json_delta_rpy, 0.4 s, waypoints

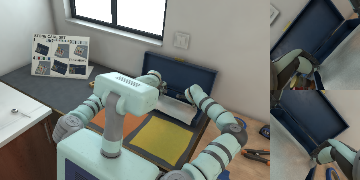R 696 -95 96, 14 0 -99, 99 1 14, 0, tips 13 37 104, 18 43 106, 4 43 105. L 696 105 97, 14 0 -99, -99 0 -14, 0, tips 12 -39 103, 19 -46 105, 3 -41 105. Base. Camera -280 -297 849, 70 42 -57, 54 -84 3

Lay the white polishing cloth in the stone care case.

{"right": {"position": {"x": 28.8, "y": -0.6, "z": -44.0}, "thumb": {"thumb_x": 6.1, "thumb_y": 34.7, "thumb_z": -23.5}, "index": {"index_x": -3.5, "index_y": -27.3, "index_z": -16.2}, "middle": {"middle_x": 0.0, "middle_y": -13.5, "middle_z": -7.7}}, "left": {"position": {"x": 28.9, "y": -0.1, "z": -43.0}, "thumb": {"thumb_x": 6.0, "thumb_y": -31.6, "thumb_z": -21.8}, "index": {"index_x": -3.1, "index_y": 23.3, "index_z": -13.8}, "middle": {"middle_x": 0.9, "middle_y": 13.5, "middle_z": -8.5}}, "base": {"forward": 0.0, "left": -0.1, "turn_left": 0.0}}
